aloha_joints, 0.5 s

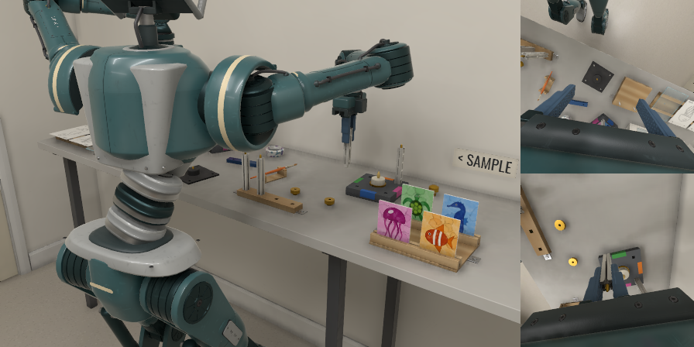R joints 103 40 -108 81 -79 83 -44, 538 -241 157, -1 -1 -100, 99 -12 -1, 15. L joints -24 130 38 118 126 -80 46, 367 255 284, 0 0 -100, 0 100 0, 110. Torso joints 373. Base. Camera -747 -707 562, 81 47 -35, 50 -87 -1
[-0.411, 2.275, 0.659, 2.057, 2.197, -1.391, 0.803, 1.00, 1.802, 0.692, -1.882, 1.414, -1.371, 1.451, -0.764, 0.14, 0.373, 0.000, 0.000, 0.000]

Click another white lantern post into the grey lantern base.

[-0.410, 2.275, 0.659, 2.057, 2.198, -1.392, 0.803, 1.00, 1.698, 0.564, -1.861, 0.974, -1.367, 1.448, -1.074, 0.07, 0.373, 0.000, 0.000, 0.000]
